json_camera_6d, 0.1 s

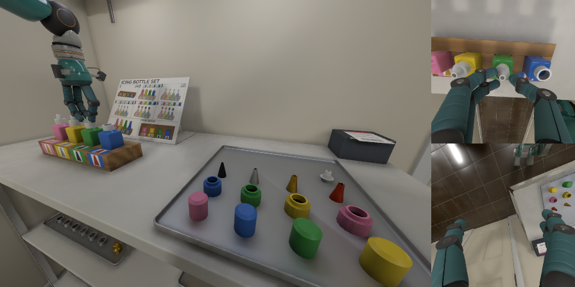R 429 -128 -117, 1 94 34, -78 -21 59, 126, tips 0 -75 146, 12 74 147, -12 74 147. L -386 -82 432, -1 94 34, 94 13 -33, 17, tips 0 19 146, 12 -18 147, -12 -12 146. Base. Head 39 20. Camera 207, 0 -94 -34
{"right": {"position": [0.429, -0.128, -0.117], "rotation": [-0.629, 0.270, -0.729, -0.777, -0.212, 0.592], "gripper": 0.126, "thumb": [0.000, -0.075, 0.146], "index": [0.012, 0.074, 0.147], "middle": [-0.012, 0.074, 0.147]}, "left": {"position": [-0.386, -0.082, 0.432], "rotation": [0.353, -0.311, 0.882, 0.935, 0.132, -0.328], "gripper": 0.017, "thumb": [0.000, 0.019, 0.146], "index": [0.012, -0.018, 0.147], "middle": [-0.012, -0.012, 0.146]}, "base": [0.000, 0.000, 0.000], "head": [0.680, 0.348]}

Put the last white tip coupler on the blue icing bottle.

{"right": {"position": [0.429, -0.128, -0.117], "rotation": [-0.629, 0.270, -0.729, -0.777, -0.212, 0.592], "gripper": 0.126, "thumb": [0.000, -0.075, 0.146], "index": [0.012, 0.074, 0.147], "middle": [-0.012, 0.074, 0.147]}, "left": {"position": [-0.378, -0.100, 0.423], "rotation": [0.353, -0.309, 0.883, 0.936, 0.114, -0.334], "gripper": 0.018, "thumb": [0.000, 0.018, 0.146], "index": [0.012, -0.017, 0.147], "middle": [-0.012, -0.017, 0.146]}, "base": [0.000, 0.000, 0.000], "head": [0.679, 0.348]}
